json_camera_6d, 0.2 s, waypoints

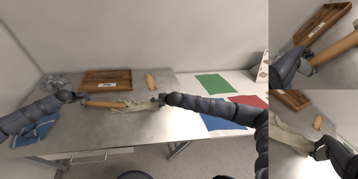R 177 106 709, 0 69 72, -4 -72 69, 0, tips 17 38 125, 21 52 126, 8 48 126, -13 47 122, -28 49 109. L -327 95 718, 0 69 72, -3 72 -69, 36, tips 16 -20 125, 21 -71 125, 4 -71 125, -13 -70 122, -28 -66 109. Base. Head -6 46. Camera 1482, 0 -70 -72
{"right": {"position": [0.177, 0.106, 0.709], "rotation": [-0.999, 0.026, -0.027, -0.037, -0.720, 0.693], "gripper": 0.000, "thumb": [0.017, 0.038, 0.125], "index": [0.021, 0.052, 0.126], "middle": [0.008, 0.048, 0.126], "ring": [-0.013, 0.047, 0.122], "little": [-0.028, 0.049, 0.109]}, "left": {"position": [-0.327, 0.095, 0.718], "rotation": [0.999, 0.024, -0.023, -0.033, 0.719, -0.694], "gripper": 0.036, "thumb": [0.016, -0.020, 0.125], "index": [0.021, -0.071, 0.125], "middle": [0.004, -0.071, 0.125], "ring": [-0.013, -0.070, 0.122], "little": [-0.028, -0.066, 0.109]}, "base": [0.000, 0.000, 0.000], "head": [-0.099, 0.801]}

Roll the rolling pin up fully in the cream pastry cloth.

{"right": {"position": [0.203, 0.104, 0.709], "rotation": [-0.998, 0.047, -0.048, -0.067, -0.719, 0.692], "gripper": 0.001, "thumb": [0.019, 0.069, 0.110], "index": [0.019, 0.033, 0.118], "middle": [0.005, 0.039, 0.121], "ring": [-0.013, 0.047, 0.122], "little": [-0.028, 0.049, 0.109]}, "left": {"position": [-0.332, 0.095, 0.718], "rotation": [0.999, 0.023, -0.024, -0.033, 0.720, -0.693], "gripper": 0.021, "thumb": [0.018, -0.053, 0.114], "index": [0.020, -0.053, 0.120], "middle": [0.004, -0.061, 0.122], "ring": [-0.012, -0.066, 0.121], "little": [-0.027, -0.065, 0.109]}, "base": [0.000, 0.000, 0.000], "head": [-0.100, 0.803]}
